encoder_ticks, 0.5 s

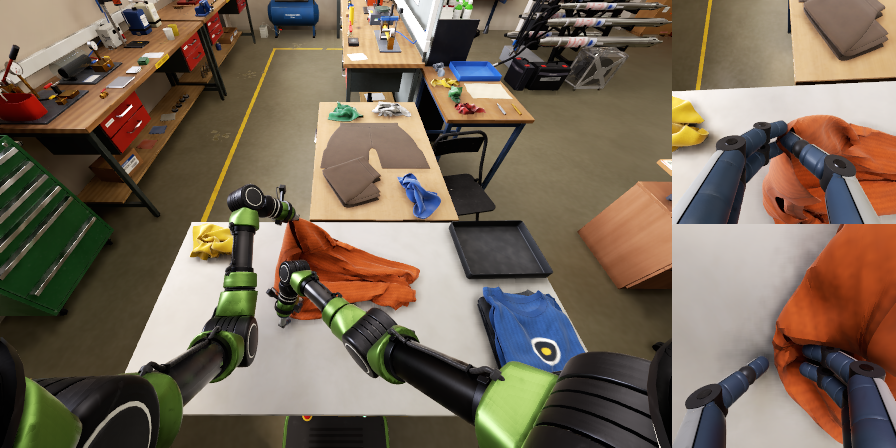R joints -41 30 41 35 -87 60, 430 161 18, 5 0 -100, 89 -45 4, 34, tips 0 -25 146, 12 28 146, -12 24 147. L joints 2 21 91 40 -90 77, 689 173 256, 50 0 -87, -12 -99 -7, 0, tips 0 4 145, 12 -5 147, -12 -4 146. Torso joints 757. Base. Head 0 52. Camera 110 1 956, 62 0 -79, 0 -100 0
1580,2385,2519,2444,1061,2730,34,0,-25,146,12,28,146,-12,24,147,2075,2289,3078,2508,1023,2921,0,0,4,145,12,-5,147,-12,-4,146,757,0,0,2048,2049,2636

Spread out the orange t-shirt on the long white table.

1584,2392,2505,2444,1064,2723,17,0,-16,146,12,20,146,-12,15,147,2076,2289,3079,2509,1023,2922,0,0,-27,124,12,21,132,-12,19,132,757,0,0,2048,2048,2637
